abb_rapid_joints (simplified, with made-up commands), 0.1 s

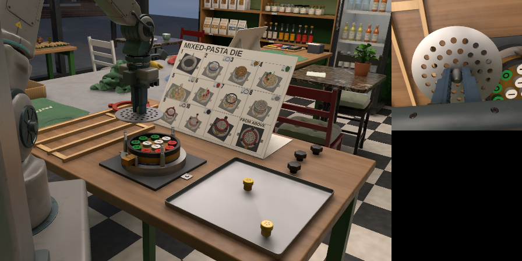R joints 14 32 -28 103 19 49 4, 474 -287 110, 1 0 -100, -81 -58 0, 15. Torso joints 541. Base. Camera -528 -142 437, 89 -28 -36, -29 -96 3
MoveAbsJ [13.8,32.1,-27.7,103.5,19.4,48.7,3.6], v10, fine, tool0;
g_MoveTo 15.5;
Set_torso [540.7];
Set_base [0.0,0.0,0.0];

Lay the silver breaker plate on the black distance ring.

MoveAbsJ [15.2,26.3,-30.1,111.9,17.8,46.2,-0.9], v400, fine, tool0;
g_MoveTo 0.0;
